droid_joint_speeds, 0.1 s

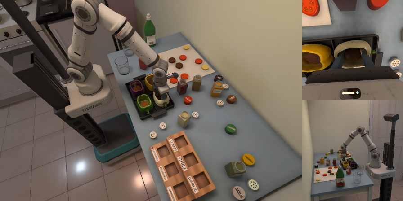R joints 39 27 114 0 39 -37, 430 -297 54, 0 0 -100, -4 -100 0, 56. Torso joints 605. Base. Camera 195 -772 787, 19 53 -83, 90 -43 -7

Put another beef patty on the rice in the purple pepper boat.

[0.00, -0.19, -0.04, 0.00, 0.21, 0.00, 0.49, -0.001, 0.000, 0.000, 0.00]
